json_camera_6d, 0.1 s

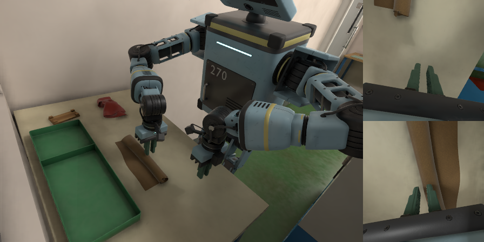R -125 116 823, -15 82 56, -77 25 -58, 16. L 71 172 695, -15 82 55, 77 -25 59, 15. Base. Camera 1465, 15 -82 -55
{"right": {"position": [-0.125, 0.116, 0.823], "rotation": [0.618, 0.515, -0.594, -0.772, 0.255, -0.582], "gripper": 0.016}, "left": {"position": [0.071, 0.172, 0.695], "rotation": [-0.619, -0.512, 0.596, 0.771, -0.250, 0.586], "gripper": 0.015}, "base": [0.000, 0.000, 0.000]}

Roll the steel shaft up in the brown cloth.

{"right": {"position": [-0.129, 0.125, 0.826], "rotation": [0.618, 0.515, -0.594, -0.773, 0.258, -0.579], "gripper": 0.016}, "left": {"position": [0.071, 0.172, 0.695], "rotation": [-0.619, -0.512, 0.596, 0.771, -0.251, 0.585], "gripper": 0.015}, "base": [0.000, 0.000, 0.000]}
